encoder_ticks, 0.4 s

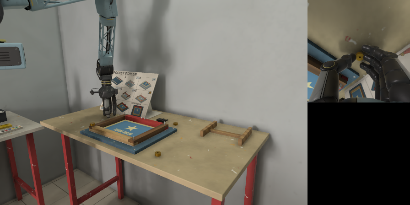R joints -11 68 27 103 113 -28 -155, 582 336 34, 1 0 -100, 48 87 0, 19, tips 0 -19 175, 30 16 176, 0 23 178, -30 14 176. Torso joints 777. Camera 168 -948 433, 48 84 -25, 86 -50 -2
1920,2816,2356,3220,3337,1734,288,19,0,-19,175,30,16,176,0,23,178,-30,14,176,777

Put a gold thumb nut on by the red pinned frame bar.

2012,2749,2395,3269,3359,1728,205,5,0,-13,172,30,14,176,0,13,175,-30,14,176,777
